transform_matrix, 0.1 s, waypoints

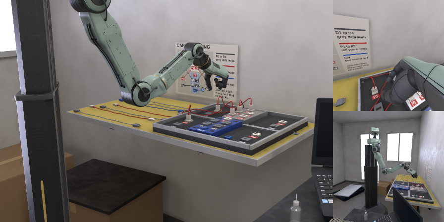R 635 379 162, 4 47 -88, 100 -3 4, 15, tips 19 32 149, 20 80 150, 8 52 89, -13 49 80. Base. Camera 111 -1481 531, 15 96 -24, 99 -16 -2
matrix: 0.008 0.999 0.045 0.635 0.880 -0.028 0.474 0.379 0.475 0.035 -0.879 0.162; gripper: 0.015; thumb: 0.019 0.032 0.149; index: 0.020 0.080 0.150; middle: 0.008 0.052 0.089; ring: -0.013 0.049 0.080
base: 0.000 0.000 0.000

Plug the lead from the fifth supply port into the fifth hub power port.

matrix: -0.072 0.997 -0.004 0.622 0.883 0.066 0.465 0.386 0.464 0.030 -0.886 0.162; gripper: 0.014; middle: 0.008 0.052 0.090; ring: -0.013 0.048 0.079
base: -0.001 0.000 0.000
